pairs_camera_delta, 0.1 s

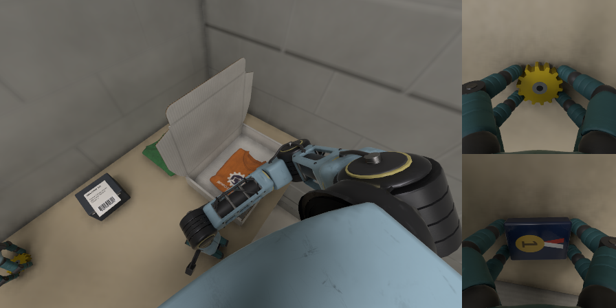R -75 298 591, 0 58 81, -94 -29 20, 70, tips 18 -44 131, 19 42 131, -19 42 131, -19 -44 131. L -664 341 559, 0 58 81, -78 -51 36, 40, tips 19 29 130, 19 -27 130, -19 -27 130, -19 29 131. Base. Head -34 54. Camera 670, 0 -58 -81

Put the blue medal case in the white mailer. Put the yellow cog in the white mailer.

R: position x=+1 y=-14 z=-18 grip=-15 thumb thumb_x=+0 thumb_y=+7 thumb_z=+0 index index_x=+0 index_y=-12 index_z=-1 middle middle_x=+0 middle_y=-15 middle_z=-1 ring ring_x=+0 ring_y=+14 ring_z=-1 | L: position x=+1 y=-13 z=-19 grip=-15 thumb thumb_x=+0 thumb_y=-5 thumb_z=-1 index index_x=+0 index_y=+12 index_z=-3 middle middle_x=+0 middle_y=+11 middle_z=-3 ring ring_x=+0 ring_y=-14 ring_z=-3 | base forward=+0 left=+0 turn_left=+0.0
